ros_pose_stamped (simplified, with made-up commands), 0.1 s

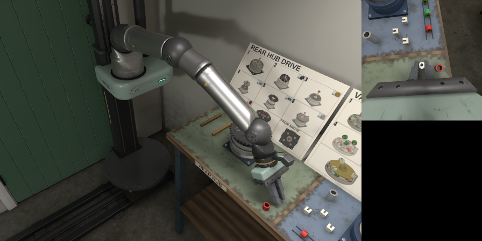R 876 34 826, 58 -1 -82, -1 -100 0, 13. Base. Camera 1063 -514 1559, -59 48 -65, 62 78 1
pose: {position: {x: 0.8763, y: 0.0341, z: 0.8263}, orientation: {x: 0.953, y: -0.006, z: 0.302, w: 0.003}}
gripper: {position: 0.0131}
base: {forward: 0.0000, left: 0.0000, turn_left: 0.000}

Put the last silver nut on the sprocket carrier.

pose: {position: {x: 0.8640, y: 0.0424, z: 0.8543}, orientation: {x: 0.953, y: 0.011, z: 0.302, w: -0.002}}
gripper: {position: 0.0079}
